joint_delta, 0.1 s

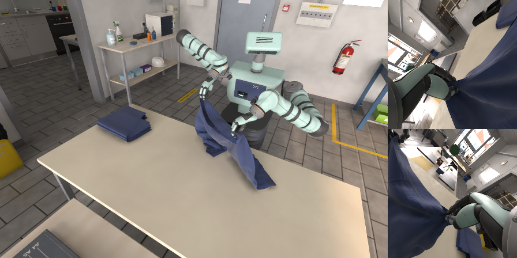R joints 146 76 -104 141 -127 96 -103, 404 -161 310, 14 -3 -99, 97 -21 14, 0, tips 14 37 102, 17 48 104, 3 44 103. L joints 80 50 -38 103 94 -93 55, 569 87 280, 12 -8 -99, -81 57 -14, 0, tips 12 -38 102, 19 -48 105, 5 -48 104. Torso joints 210. Base. Camera 1267 248 811, -71 -38 -60, -51 86 5

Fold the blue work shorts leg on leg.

R520497529475534483451500t504530481i499477488m501494496 L517564515546540472565500t506471482i497523487m499512494
